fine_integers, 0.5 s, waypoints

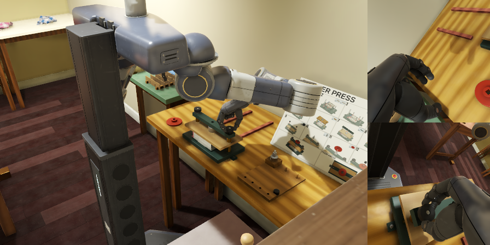R 360 -65 132, -1 0 -100, -72 69 0, 22, tips 9 30 123, 24 66 125, 5 67 125, -10 42 56, -22 41 51. L 371 373 202, 0 -1 -100, -91 42 0, 44, tips 15 -17 124, 24 -76 125, 6 -77 125, -10 -41 66, -21 -39 59. Base. Camera -395 -868 807, 48 72 -51, 82 -57 -3
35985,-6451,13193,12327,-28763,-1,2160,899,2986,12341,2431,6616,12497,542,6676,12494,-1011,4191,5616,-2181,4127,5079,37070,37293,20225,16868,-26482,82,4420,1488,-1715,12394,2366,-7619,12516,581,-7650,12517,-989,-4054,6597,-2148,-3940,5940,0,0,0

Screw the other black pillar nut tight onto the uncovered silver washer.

36125,-6316,13266,8716,-30228,31,650,2637,6984,10292,2030,4614,11698,537,4693,11555,-1026,4303,5559,-2139,4122,5069,36995,37257,20265,16872,-26492,80,4403,1481,-1738,12391,2364,-7624,12514,579,-7656,12514,-991,-4073,6563,-2100,-3921,5937,-3,-3,-5
